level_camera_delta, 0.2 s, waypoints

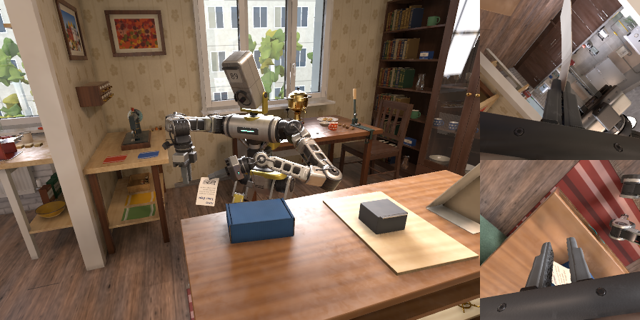R -227 445 976, 0 100 0, 23 0 97, 20. L -131 444 985, -95 28 -14, -15 -81 -57, 0. Base. Camera 636, -1 36 93, 100 4 0

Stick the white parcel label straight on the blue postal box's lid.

L500500500500500500501 B500500515
